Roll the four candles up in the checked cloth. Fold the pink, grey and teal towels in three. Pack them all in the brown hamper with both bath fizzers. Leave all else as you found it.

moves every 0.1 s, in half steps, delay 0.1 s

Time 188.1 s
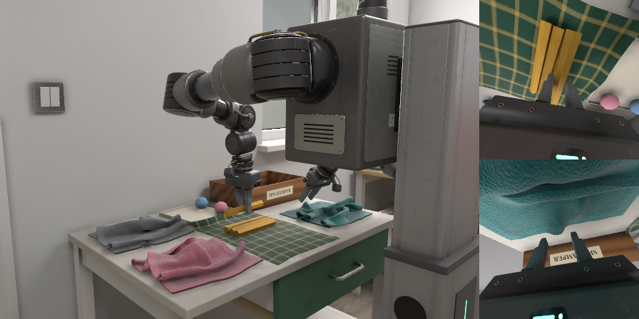C509 R560590612461582542427500432046e641559569 L504585555505600505425500566022e466495507

L514520493500512500500e507510503
L511516494
L506506496500504500500
L501502498
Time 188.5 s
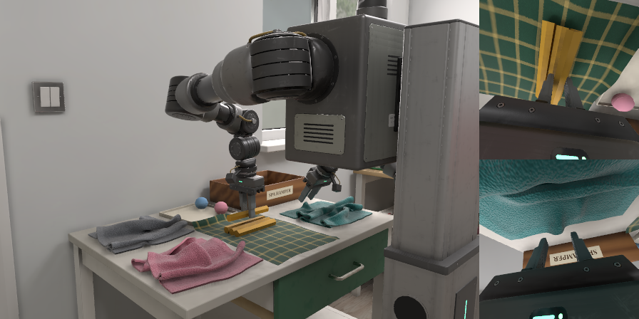C509 R560590612461582542427500432046e641559569 L507589554505600505430500571022e467497508

hold
hold
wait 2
L501502498
hold
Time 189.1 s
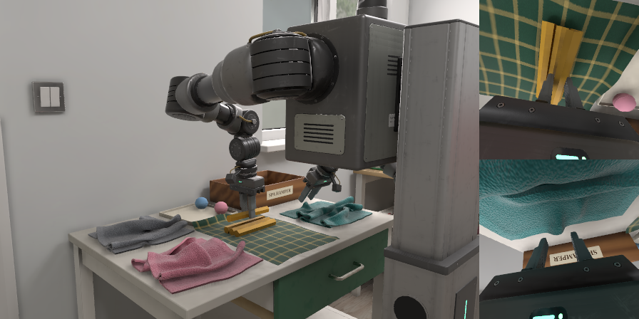C509 R560590612461582542427500432046e641559569 L507589554505600505431500572022e467497508

L498504499
L498506499
L500506500500498500500
L500506500
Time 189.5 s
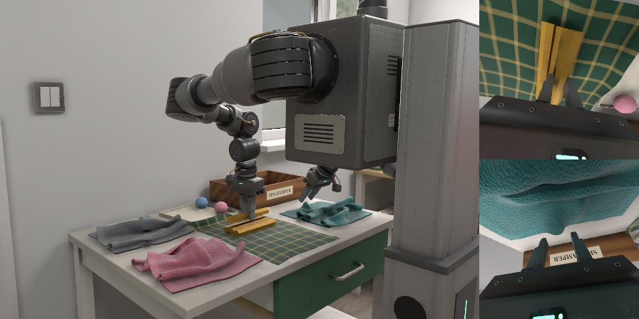C509 R560590612461582542427500432046e641559569 L507590554505600505431500572022e467498507

L500506500
L500506500
L500506500
L501506498
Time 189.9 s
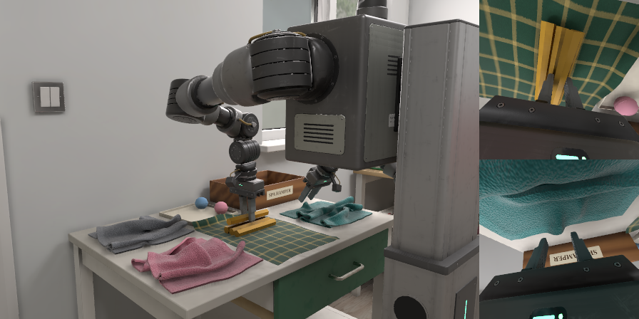C509 R560590612461582542427500432046e641559569 L507592554505600505430500572022e468499507

L501506498
L500506500
L500506500
L500500500
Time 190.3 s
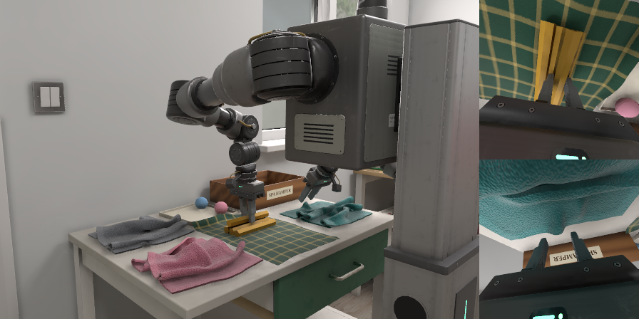C509 R560590612461582542427500432046e641559569 L507593554505600505430500572022e468500507

hold
hold
hold
hold
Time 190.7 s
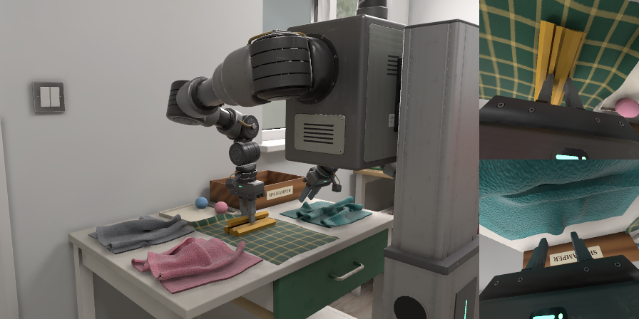C509 R560590612461582542427500432046e641559569 L507593554505600505430500572022e468500507

hold
L501500498500500500510
L501500498500500500503
hold
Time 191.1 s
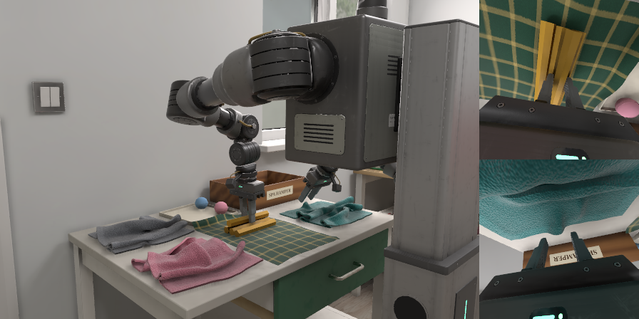C509 R560590612461582542427500432046e641559569 L507593554505600505430500572030e468500507

hold
hold
hold
hold
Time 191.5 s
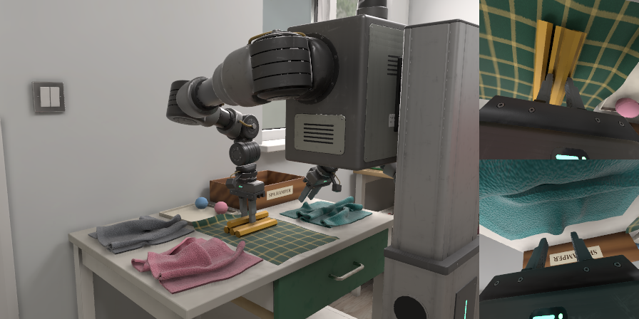C509 R560590612461582542427500432046e641559569 L507593554505600505430500572025e468500507

hold
L500498500
L500494500
L500490500
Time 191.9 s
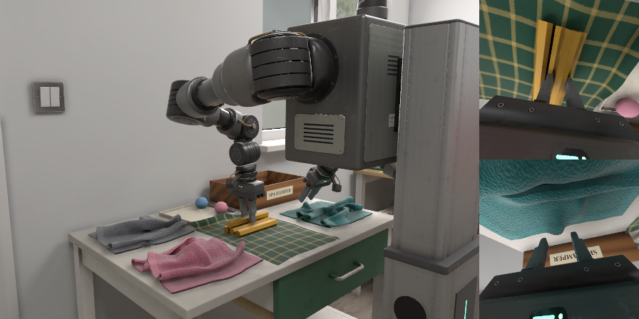C509 R560590612461582542427500432046e641559569 L507593554505600505430500572025e468500507

L500488500
L500484500
L498480499
L498474499
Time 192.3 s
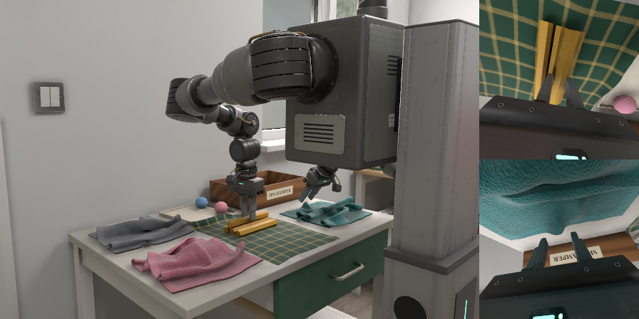C509 R560590612461582542427500432046e641559569 L507590554505600505430500572025e467499507

L500472500
L500480500
hold
hold
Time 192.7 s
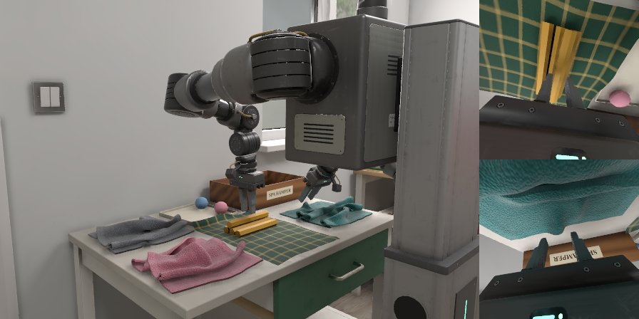C509 R560590612461582542427500432046e641559569 L507585554505600505430500572025e466495507

hold
R500496500 L500496500
R500486500e500486500 L501486498e502484501
R500470500e501470498 L500470500e502468501
R500454500e499456502 L500456500e502456501
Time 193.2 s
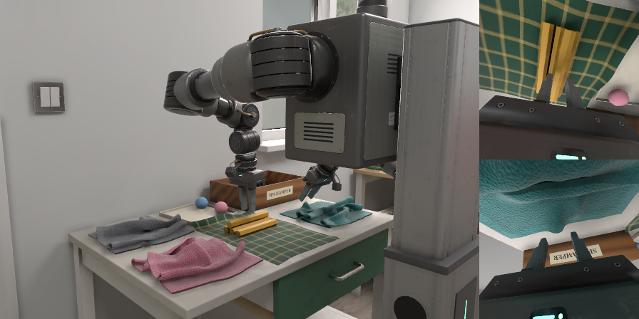C509 R560588612461582542427500432046e641558570 L507583554505600505430500572025e466494507

R501444498e497448512 L503446499e500450500
R501446498e499446513 L501446498e500450500
R500450500e500448511 L500450500e500452500
R498458499e500456500 L500458500e502456501
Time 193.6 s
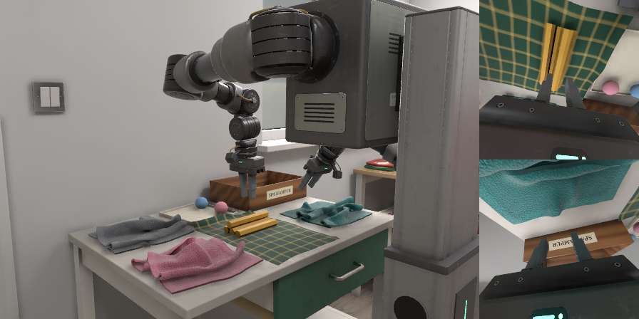C509 R560578612461582542427500432046e641548571 L507573554505600505430500571025e466484507

R498456499e498458499 L500458500e502458501
R501458498e498460495 L499458497e502458501
R500454500e500456500 L501454498e500456500
R500458500e500460496 L500458500e502458501
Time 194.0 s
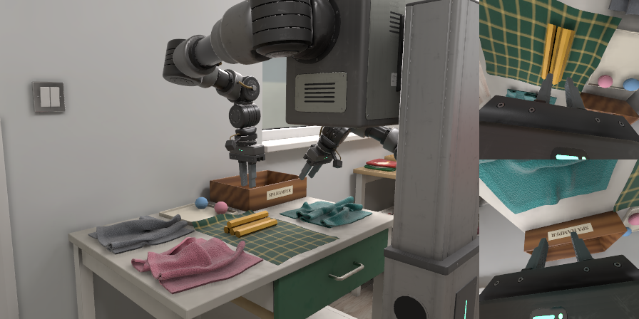C509 R560569612461582542427500432046e640539571 L507564554505600505430500572025e466475507

R500466500e503464488 L500466500e502462501
R501482498e504478484 L500482500e504476501
Le502492501
hold
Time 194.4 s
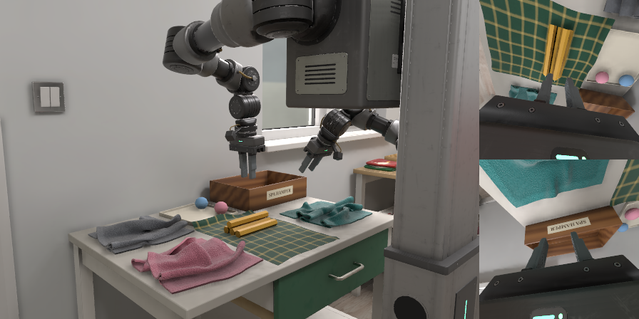C509 R560563612461582542427500432046e641532569 L507558554505600505430500572025e467468508

hold
hold
hold
R496498494500492500481 L492500499501500503500
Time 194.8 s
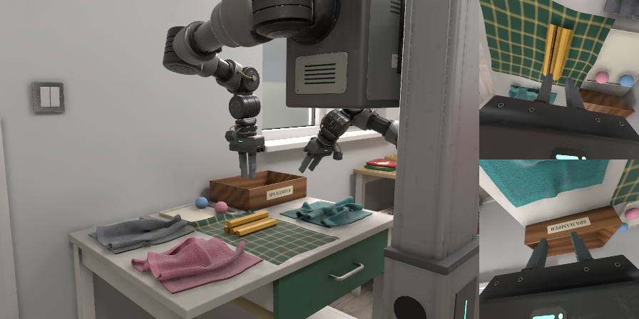C509 R560563612461582542427500432046e641532569 L507558554505600505430500572025e467468508

R491500490503484499500e514490508 L480504501502500505500
R483502484503474499500e522482515 L469510503505498509500
R478502480503466497500e522476520 L462514504506498511500
R474502479503462497500e519474523 L459516505506500513500
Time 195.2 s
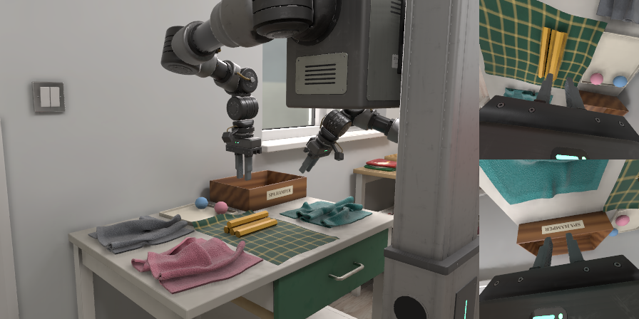C509 R557563610456582537437502423027e643530571 L502559554501600507430495571025e466468507

R474504479506462496500e514474525 L459516505506500513500
R474506479506464496500e505478524 L462516504506500511500
R471508480507466494500e494488519 L462516502507500509500
R468510478507466494500 L464518503507500509500
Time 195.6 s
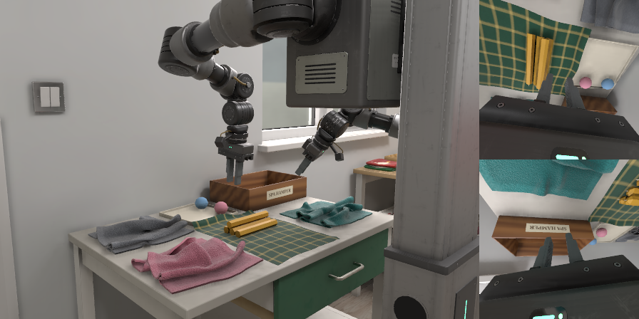C509 R552564605450582528459507409027e646525576 L494563555492599511431487571025e464468506

R468510478509466495500 L467518502506500511500
R468510478509466495500 L469518503507500509500
R467510480509468495500 L471518501505500509500
R465512479509468493500 L472520500505500509500
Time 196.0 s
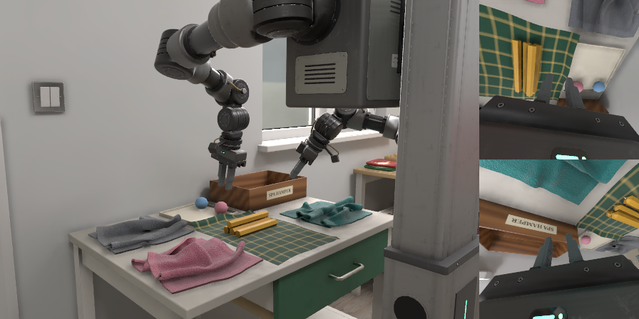C509 R545567601448583521483514402027e642525577 L487567556486598516432479570025e463470504

R464512481509470493500 L472520500506500507500
R464514481511470494500 L474522500504500506500
R463516481512472492500 L477522499504498506500
R461518480513472488500 L478522500504500506500
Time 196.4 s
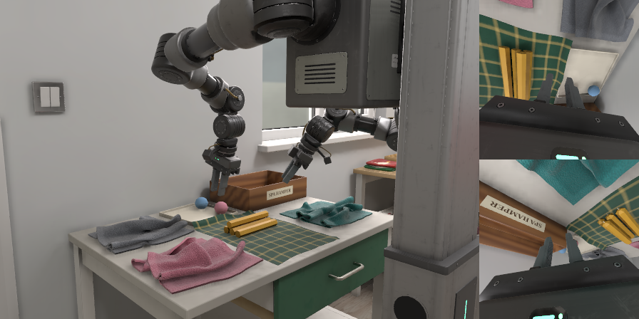C509 R538570597448584516505521402027e635526579 L482571556481596519433473569025e461473503

R459520484514472486500 L478522500505500504500
R457524485515472484500 L478524500505500504500
R454526486515474484500 L479526498505500504500
R453528488516476483500 L481528499505500504500
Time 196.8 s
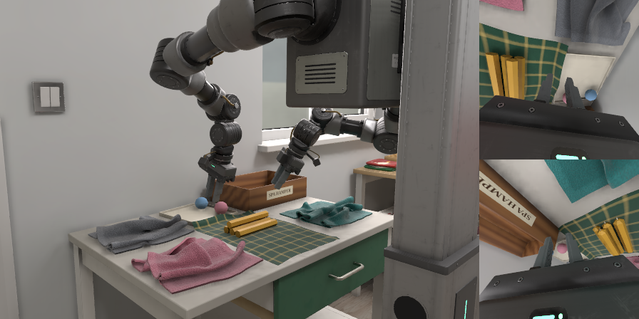C509 R529574594453587514527529408027e624527580 L478576556478595522434469568025e460476501

R451530487516476481500 L483526500505500504500
R449532488519476480500 L485528500505500504500
R446532489519476480500 L486528498503500503500
R445534491520476478500 L486530498503500503500
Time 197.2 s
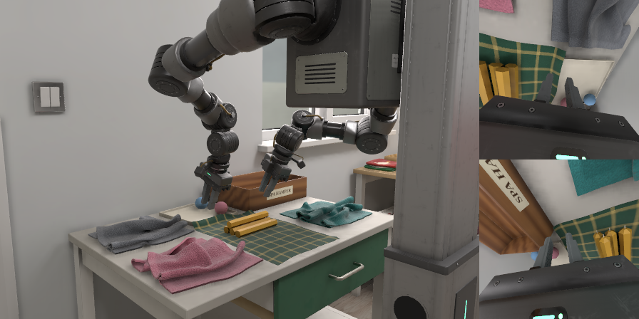C509 R519581591463591518547535419027e609527580 L474582556475594525434465567025e460480499

R445534491522478479500 L487528499e501514496
R455528493518482483500 L490524498504500501500e501512496
R466520493513488488500 L494516498
R484510498507494494500 L499508497
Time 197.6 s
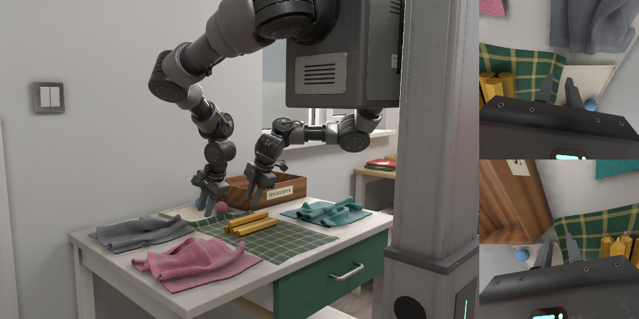C509 R509587590473593525563537432027e594526579 L472587556474593527435463566025e460484498

R494504498 L501504498
hold
R500498500500500500500
hold
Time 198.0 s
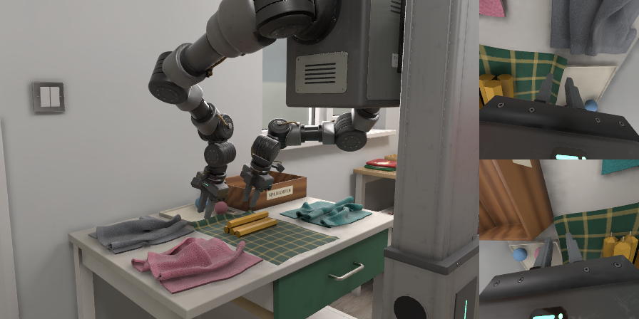C509 R507588590474593527565537433027e590525578 L471588555474593527435462566025e460485498

hold
R500504500 L500504500
R500510500 L499510502
R502518501 L499518502
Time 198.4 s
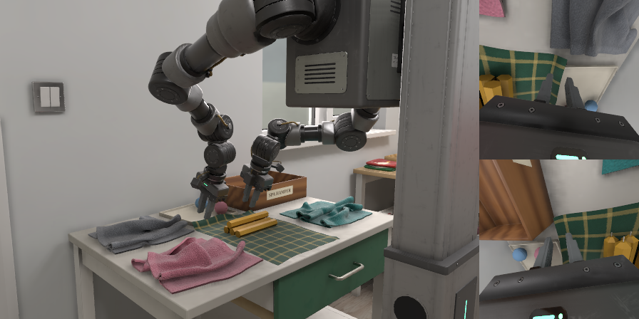C509 R507589590474593527565537433027e590525578 L471589555474593527435462566025e460485498

R502524501 L499522502
R500526500 L499524504
R498524499 L499524504
R501520498 L497520501
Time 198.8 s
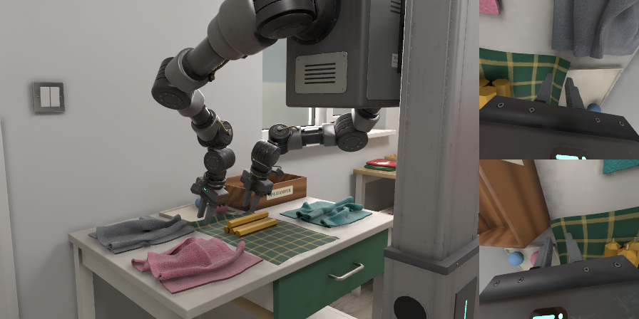C509 R507594590474593527565537433027e591525578 L471593556474593527435463566025e462488498

R501514498 L497514501
L499508502
hold
hold
